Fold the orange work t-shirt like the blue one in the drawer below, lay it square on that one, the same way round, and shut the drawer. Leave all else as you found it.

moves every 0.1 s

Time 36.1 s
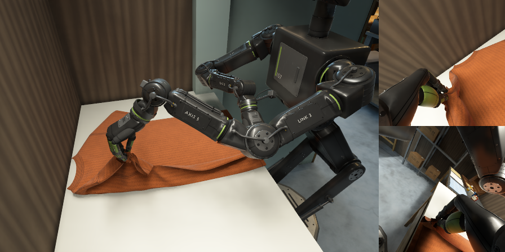C537 R558650418505598479520478405000t512540624i522549625m502550627r487547622l472549609e518623517 L449626388496600499596504527000t516462625i522449626m503453625r488453622l473451610e544607377

hold
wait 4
R501499502 L500498506499502500500
R500499505499500500500 L499499512499503501500
R499500507 L497500518500504501500
R499500509498500499500 L496502522500505500500
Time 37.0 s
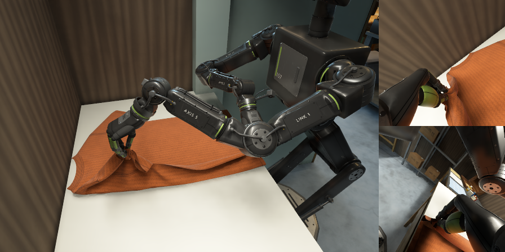C537 R558650420505597478520477405000t512540624i522549625m502550627r487547622l472549609e519623520 L448627394496600499597505522000t516462625i522449626m503453625r488453622l473451610e543607379

R499501510497500499500 L495502525500506500500
R499502510 L495504527500506501500
R499503510498500500500 L495506528500507501500
R498503510497500499500 L495510526500507501500
R498503510497500499500e503498517 L495511525500507501500
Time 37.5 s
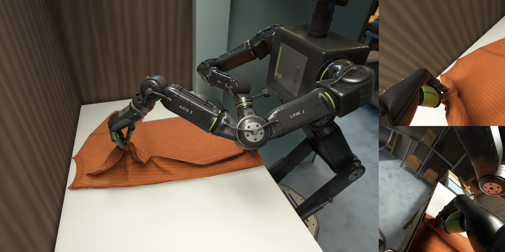C537 R556651426506596473520472406000t512540624i522549625m502550627r487547622l472549609e521624529 L444631408495600499599506509000t516462625i522448626m503453625r488453622l473451610e540607387

R499504509497500500500t509541477e503498516 L496512525500507501500
R499505508497500500500 L496514523500507501500
R499506508497500499500 L496516522500507501500
R499507508497500499500 L497518521500508501500
R500508507497500499500 L497520519500508501500
